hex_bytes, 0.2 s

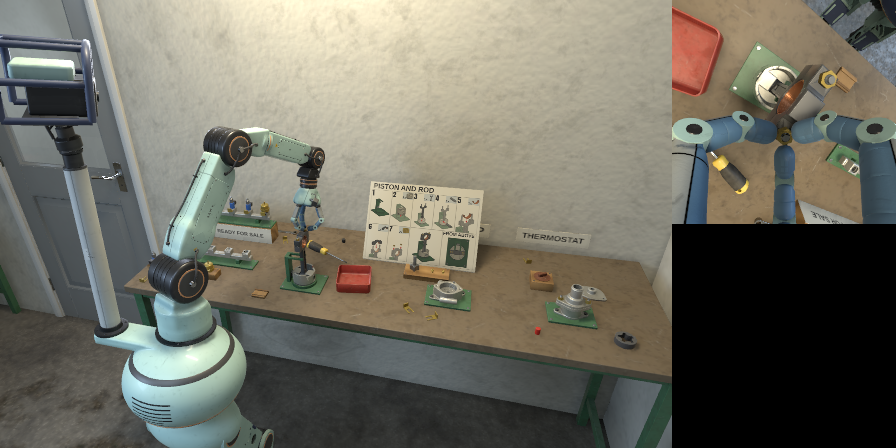R -133 790 1388, -12 95 -28, -98 -6 20, 16, tips 0 -15 133, 14 8 133, -13 8 132. Base. Camera 996, -2 49 87, 100 3 0

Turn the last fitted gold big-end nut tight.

80080080080B803305E43800800800800800800800800800800800800
